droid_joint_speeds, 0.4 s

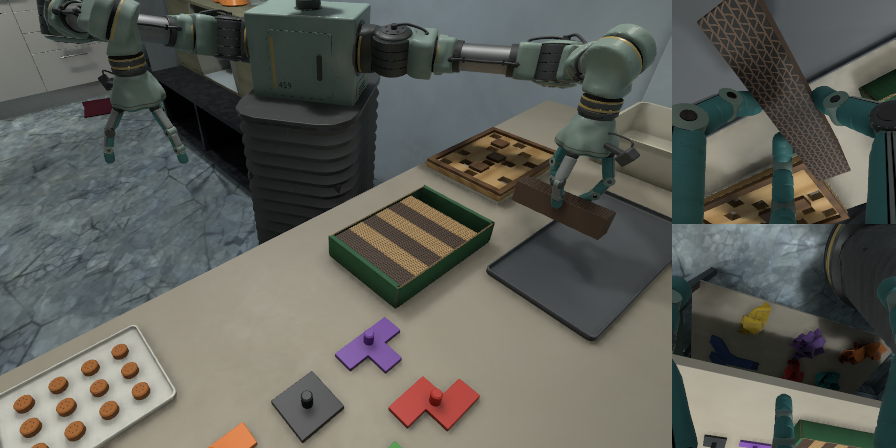R joints 109 41 -91 107 -113 119 72, 459 -187 972, 0 0 -100, -71 71 0, 142, tips 0 -82 146, 71 41 146, -71 41 147. L joints 80 89 -62 91 -137 131 -81, 363 603 935, 8 -1 -100, 81 -58 7, 40, tips 0 32 147, 22 -14 145, -22 -14 145. Torso joints 250. Base. Camera 1089 376 1364, -76 -22 -61, -27 96 -1

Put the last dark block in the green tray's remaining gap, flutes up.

[0.00, 0.00, 0.00, 0.00, 0.00, 0.00, 0.00, 0.00, 0.000, 0.000, 0.000, 0.000, 0.000, 0.000, 0.000, 0.000, 0.000, -0.06, 0.04, 0.07, 1.03, 0.46, -0.52, 1.34, 0.83, 0.000, 0.000, 0.000, -0.010, -0.007, -0.003, 0.009, -0.006, -0.002, 0.000, 0.000, 0.000, 0.000]
